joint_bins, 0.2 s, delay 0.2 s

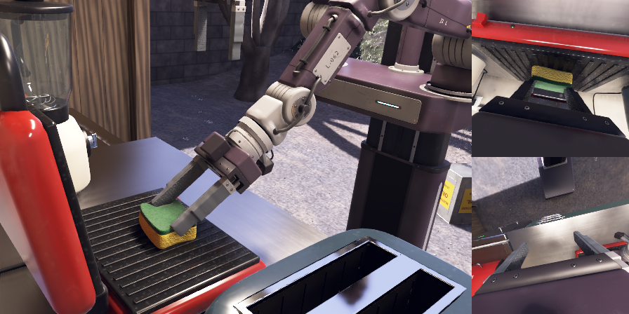R joints -1 19 91 0 70 1, 432 -184 286, 0 0 -100, 0 100 0, 110. L joints -9 66 77 -1 -16 1, 711 78 89, 78 -13 -61, 16 99 0, 69. Torso joints 785. Camera 1029 580 428, -61 -69 -38, -77 64 7

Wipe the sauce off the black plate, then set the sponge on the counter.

128 128 128 128 128 128 255 133 127 129 124 128 131 156 128
